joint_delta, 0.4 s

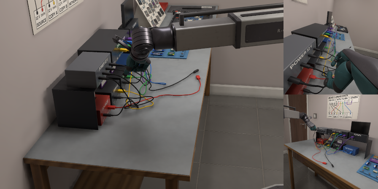R joints -30 88 175 -43 -84 129, 729 230 198, 45 6 -89, 7 -100 -3, 5, tips 17 31 104, 18 65 105, 6 36 86, -8 31 78, -18 32 70. Torso joints 697. Base. Camera 124 1388 777, 38 -80 -46, -91 -41 -4

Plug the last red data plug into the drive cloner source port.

R554474469499459586499t500500500i500500500m500499500r500500499l500501501 B500500500
